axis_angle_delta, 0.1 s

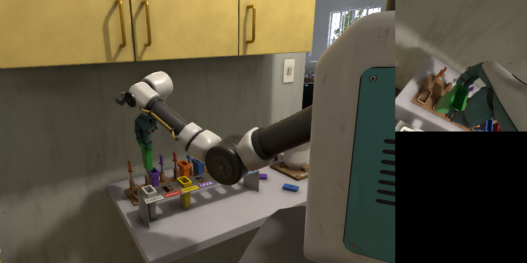R 650 -338 217, 0 0 -100, 87 -50 1, 47, tips 15 16 124, 24 77 126, 7 77 125, -10 41 58, -21 41 53. Base. Camera 31 338 517, 50 -82 -28, -86 -52 -3

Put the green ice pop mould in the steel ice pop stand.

position: -5.5 -1.8 0.4; rotation: 0.31 0.94 0.16 0.4; gripper: 3.2; thumb: 0.4 3.7 -1.1; index: -0.2 -2.1 -0.4; middle: -0.1 -1.9 -0.6; ring: -0.1 0.1 -0.1; little: 0.0 0.1 -0.2
base: 0.0 0.0 0.0
